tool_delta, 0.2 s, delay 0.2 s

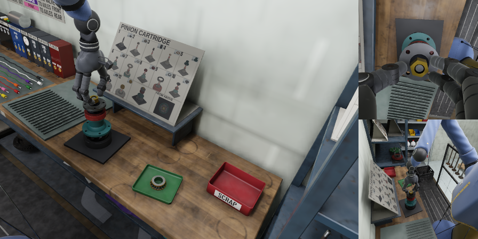R -259 511 807, -1 100 0, -46 0 -89, 38, tips 0 -31 176, 15 30 178, -15 29 178. Base. Camera 744, 6 59 81, 99 -11 0

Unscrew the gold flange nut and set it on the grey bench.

R501501501500500587501t500500500i500500500m500500500 B500500500
